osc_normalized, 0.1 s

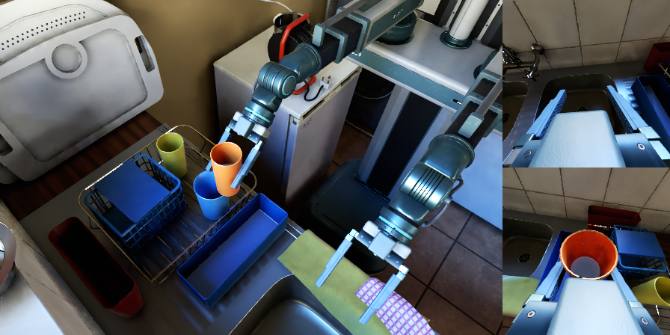R 757 -178 1105, 78 5 -62, 7 -100 1, 63. L 808 170 1119, 83 0 -56, 0 -100 0, 80. Camera 1053 169 1740, -45 -40 -80, -68 74 1

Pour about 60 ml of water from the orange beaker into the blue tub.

[-0.057, -0.126, -0.006, 0.003, 0.000, 0.040, -0.34, 0.000, 0.000, 0.000, 0.000, 0.000, 0.000, -1.00]
